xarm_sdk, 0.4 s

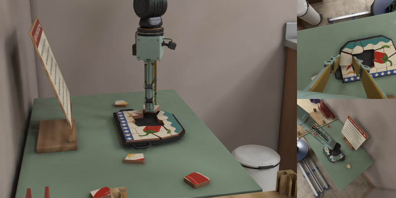R 860 -123 63, 0 0 -100, -52 85 0, 54. Base. Camera -64 1015 539, 61 -74 -30, -77 -63 -1
arm.set_servo_cartesian([859.6, -122.7, 63.3, 180.0, 0.1, -148.5])
arm.set_gripper_position(261)
base.move(0.0, 0.0, 0.0)

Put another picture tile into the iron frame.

arm.set_servo_cartesian([858.6, -123.7, 50.9, 180.0, 0.1, -148.5])
arm.set_gripper_position(245)
base.move(-0.1, 0.1, 0.0)
